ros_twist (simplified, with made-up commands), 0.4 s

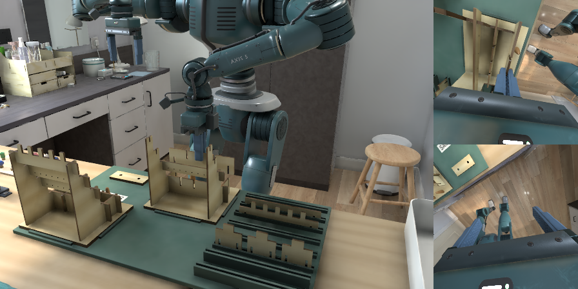R 298 -199 312, 1 0 -100, 0 -100 0, 110. L 395 176 118, 0 0 -100, -97 -26 0, 3. Base. Camera 1035 726 487, -73 -57 -38, -61 79 -1

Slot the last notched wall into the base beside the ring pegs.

right_twist: {linear: {x: 0.000, y: 0.000, z: 0.000}, angular: {x: 0.00, y: 0.00, z: 0.00}}
right_gripper: {position: 0.110}
left_twist: {linear: {x: -0.001, y: -0.001, z: -0.011}, angular: {x: 0.00, y: 0.00, z: 0.00}}
left_gripper: {position: 0.000}
cmd_vel: {linear: {x: 0.000, y: 0.000}, angular: {z: 0.000}}
